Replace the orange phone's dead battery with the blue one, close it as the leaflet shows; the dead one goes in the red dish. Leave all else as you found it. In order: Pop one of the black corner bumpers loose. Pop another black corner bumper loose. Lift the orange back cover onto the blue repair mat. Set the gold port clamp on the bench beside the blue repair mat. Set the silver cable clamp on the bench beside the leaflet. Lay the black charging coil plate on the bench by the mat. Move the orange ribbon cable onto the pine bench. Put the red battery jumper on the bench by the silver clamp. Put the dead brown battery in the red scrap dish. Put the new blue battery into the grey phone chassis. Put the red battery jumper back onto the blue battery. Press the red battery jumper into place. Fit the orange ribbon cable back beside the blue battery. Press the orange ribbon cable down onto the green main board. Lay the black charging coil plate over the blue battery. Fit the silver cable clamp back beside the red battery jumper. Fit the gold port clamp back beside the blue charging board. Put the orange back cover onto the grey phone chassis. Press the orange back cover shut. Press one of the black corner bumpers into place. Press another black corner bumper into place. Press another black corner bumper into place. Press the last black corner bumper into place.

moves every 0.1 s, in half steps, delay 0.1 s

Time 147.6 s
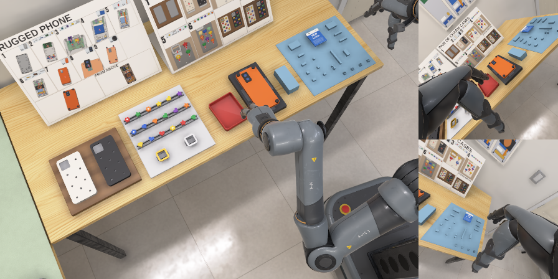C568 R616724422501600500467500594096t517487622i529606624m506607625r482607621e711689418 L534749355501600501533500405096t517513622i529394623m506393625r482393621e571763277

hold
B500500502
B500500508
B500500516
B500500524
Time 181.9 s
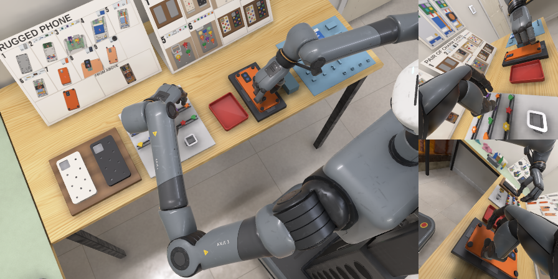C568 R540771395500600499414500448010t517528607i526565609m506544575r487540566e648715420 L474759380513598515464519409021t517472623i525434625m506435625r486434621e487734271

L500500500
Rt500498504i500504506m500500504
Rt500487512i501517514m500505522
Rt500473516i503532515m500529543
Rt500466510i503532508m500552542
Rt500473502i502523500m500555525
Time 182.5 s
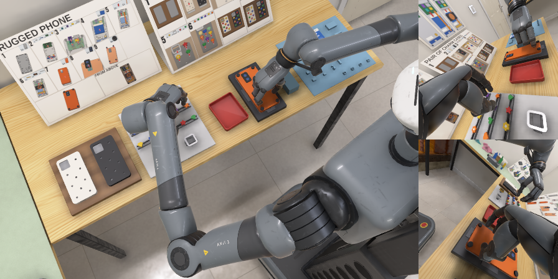C568 R540771395500600499414500448036t517515620i527584624m506550600r487540566e648715420 L474759380513598515464519409021t517472623i525434625m506435625r486434621e487734271

Rm500533506
Rm500516500
Rt500498499
R500500500t500506502i500498501m500499500
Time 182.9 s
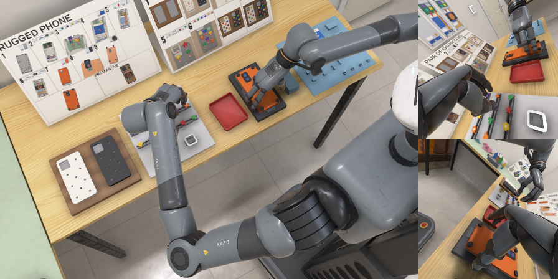C568 R540771395500600499414500448096t516488622i529605624m506603625r487540566e648715420 L474759380513598515464519409021t517472623i525434625m506435625r486434621e487734271

R500506500i500495501
R500514500t500506501m500496499
R500520500i500496500m500496500
R500520500500502500500t500502501i500499500m500499500
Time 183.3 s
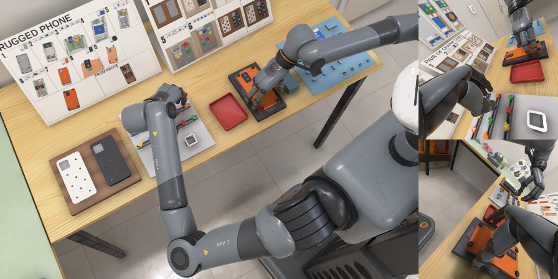C568 R540773395500600499414500448089t517495624i528600625m506602624r487540566e648717420 L474759380513598515464519409021t517472623i525434625m506435625r486434621e487734271

R500518500t500512502i500494501m500494501r500500498
R500516500t500499500i500500499m500498500r500500501
R500512500t500497499i500501500r500500501
hold
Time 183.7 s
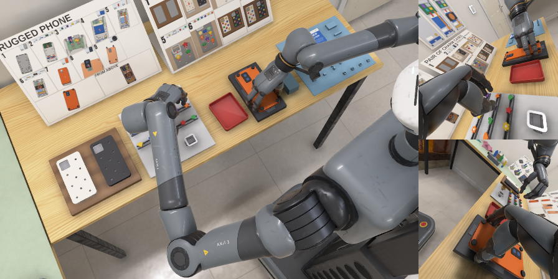C568 R540777395500600499414500449082t517499625i528596625m506598625r487540566e648718419 L474759380513598515464519409021t517472623i525434625m506435625r486434621e487734271

Ri500501500
Rm500501500
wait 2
Rt500504500i500496500m500496500
Rt500510500i499491500m500490500
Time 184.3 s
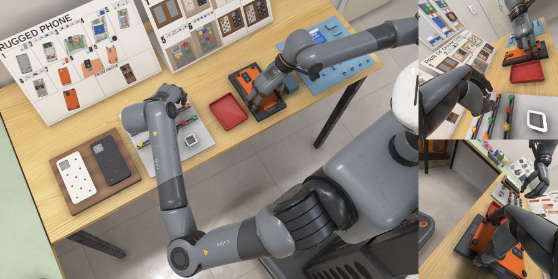C568 R540777395500600499414500449087t517495624i528598625m506599625r487540567e648718419 L474759380513598515464519409021t517472623i525434625m506435625r486434621e487734271

Rt500511500i499489500m500488500
Rt500507501i500497500m500497500r500500499
Rt501519500i499492501m500492499r500500497
Rt502535497i499485500m500485498
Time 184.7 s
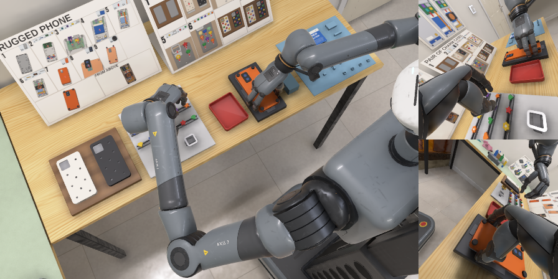C568 R540777395500600499414500449073t517502624i528591625m506592625r487540566e648718419 L473759380513598516464519409021t517472623i525434625m506435625r486434621e487734271

Rt502539495i499481500m500482498r500500497
Rt503540493i498479499m500480497r500500497
Rm500479497r500500497
Ri498479499r500500497
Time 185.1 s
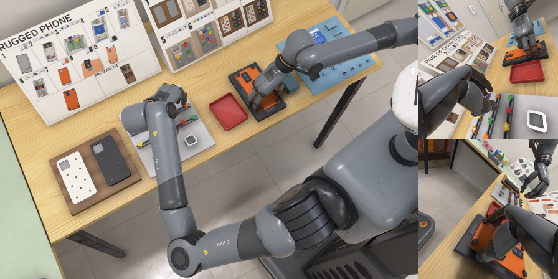C568 R540777395500600499414500449070t516505624i528591625m506591625r487540562e648718419 L474759380513598515464519409021t517472623i525434625m506435625r486434621e487734271

Rr500500497
hold
Rr500501497
hold
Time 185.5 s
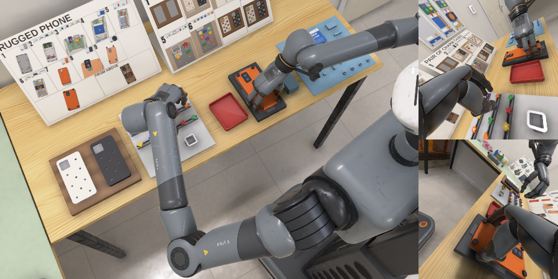C568 R540777395500600499414500449070t516505624i528591625m506591625r487540559e648718419 L474759380513598515464519409021t517472623i525434625m506435625r486434621e487734271

hold
R495500496502514499500r500501499
R488500493502528499500
R492500496500522500500
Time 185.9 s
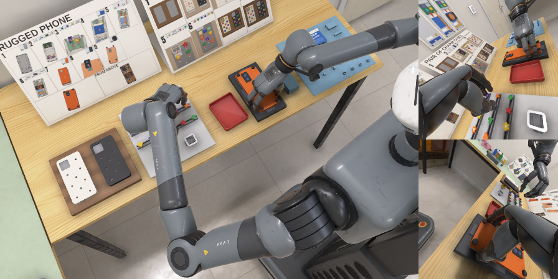C568 R540777395500600500410500455070t515504624i527589625m506590624r487542557e649720418 L474759380513598515464519409021t517472623i525434625m506435625r486434621e487734271

R494500499500506500500t508542494i499482499m500481497r500501500
R499500506500488500500
R504500507500476500500t511540495i499484500m500482498
R508498502500482500500
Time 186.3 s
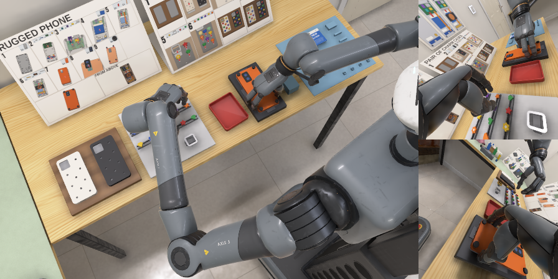C568 R540777395500600499411500454070t515503624i527589625m506590624r486543557e648719419 L474759381513598515464519409021t517472623i525434625m506435625r486434621e487734271

R508498495t505540494i498481499
R506496494499500498500
R504494495495500496500
R504490495492498496500t504540493i498479499m500480497 L502498499500502500500
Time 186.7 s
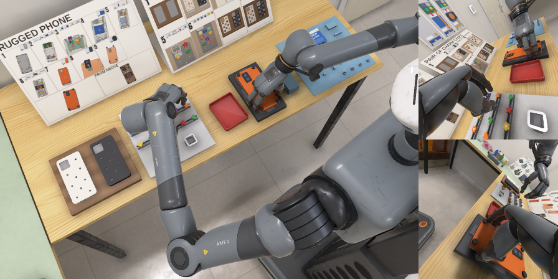C568 R540777395501600499414500450070t517505624i528590625m506591625r486543557e648718419 L473759381513598515464519409021t517472623i525434625m506435625r486434621e487734271

R504488495493498497500
R504488495492500496500
R501488502492500496500
R497488502492500496500 L499500498
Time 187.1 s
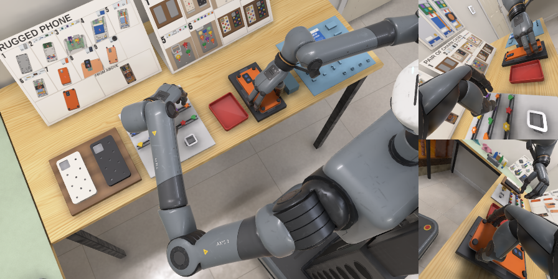C568 R541775394503600494414500449070t517505624i528590625m506591625r486543557e647717420 L474759381513598515463519409021t517472623i525434625m506435625r486434621e487734271

R497488502491500494500
R498492501
R500496500
hold
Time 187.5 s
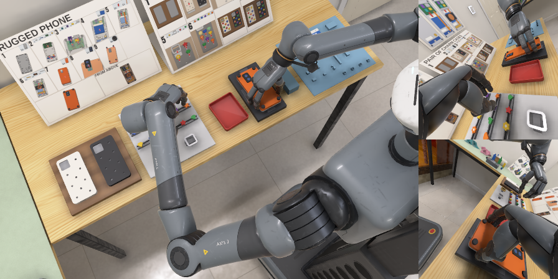C568 R541773395507599489414500449070t517505624i528590625m506591625r486543557e646716421 L474759380513598515463519409021t517472623i525434625m506435625r486434621e487734271

hold
R499510503508500504500
R499520503515500509500
R500518500515500509500
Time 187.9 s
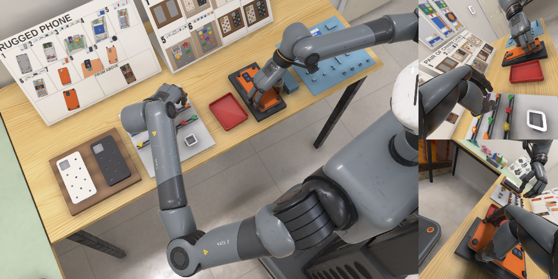C568 R540775395503600494414500449070t517505624i528590625m506591625r486543557e647717420 L473759380513598515463519409021t517472623i525434625m506435625r486434621e487734271

R500512500512500507500
hold
R500504500501500502500t502540493
R502504499
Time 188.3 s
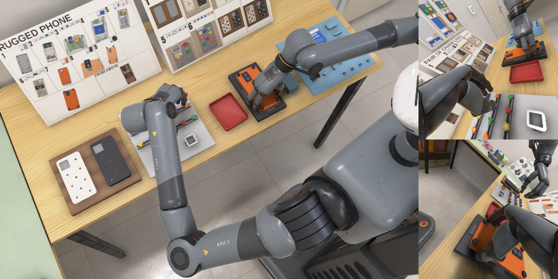C568 R540777395500600500414500449070t518504624i528590625m506590625r486543557e648718419 L474759380513598515463519409021t517472623i525434625m506435625r486434621e487734271

R502504496
R502504496
hold
R502504499
R500504500
hold
Rt504539494i499480499m500481497
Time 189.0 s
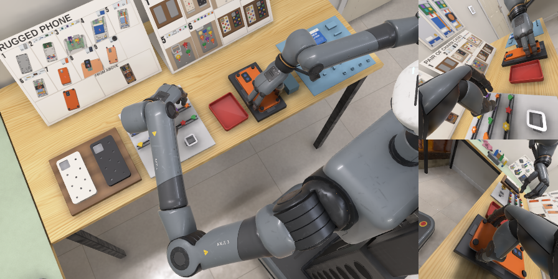C568 R540777395500600500414500449070t516504624i528590625m506591625r486543557e648718419 L474759380513598515463519409021t517472623i525434625m506435625r486434621e487734271

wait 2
R497504499500508500500
R493504497500518500500
R491502494498522501500e502508496
R492498496498520501500t505541493
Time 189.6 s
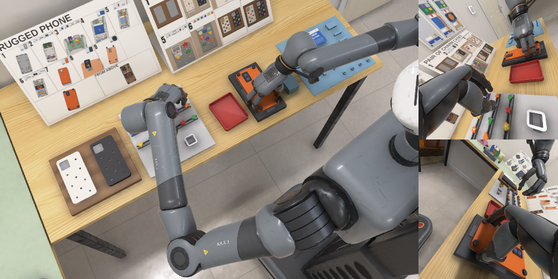C568 R540777394500600500409500458070t513503623i527588625m506590624r486543557e649719419 L474759380513598515463519409021t517472623i525434625m506435625r486434621e487734271

R491498497500514500500
R492498498500506500500t510541494i499484499
R497498502500494500500t512540495i499485500m500483498
R501498504500484500500t512538496i499487500m499484498
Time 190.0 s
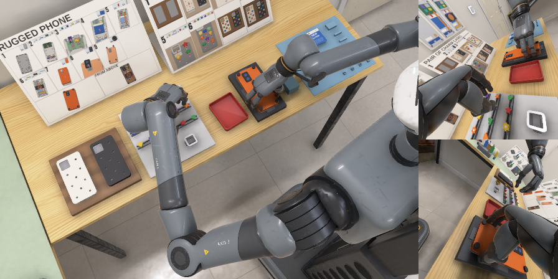C568 R540777394500600499409500460070t512503623i527588625m506590624r486543557e649719419 L474759380513598515463519409021t517472623i525434625m506435625r486434621e487734271

R506500506500478500500t511537496
R509500506500478500500t508538495i499484499m499484498
R512498507500478500500t505541494i498481499m499482498
R511498505500478500500t502541493i498480499
